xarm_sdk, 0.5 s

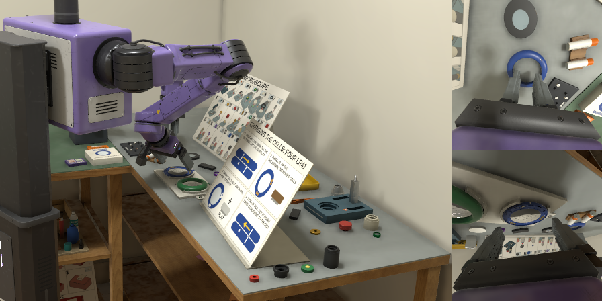R 420 -12 51, 65 14 -75, -21 98 0, 94. L 572 191 49, 0 0 -100, -99 13 0, 27. Base. Camera -912 -1469 742, 69 65 -31, 69 -72 4
right.set_servo_cartesian([419.5, -11.5, 51.4, -179.7, 41.7, -167.8])
right.set_gripper_position(850)
left.set_servo_cartesian([572.2, 190.7, 49.0, -180.0, 0.2, -97.7])
left.set_gripper_position(245)
base.move(0.0, 0.0, 0.0)

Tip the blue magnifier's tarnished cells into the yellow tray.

right.set_servo_cartesian([420.0, -11.5, 38.8, -179.8, 41.8, -167.7])
left.set_servo_cartesian([571.9, 190.4, 49.0, -180.0, 0.1, -97.7])
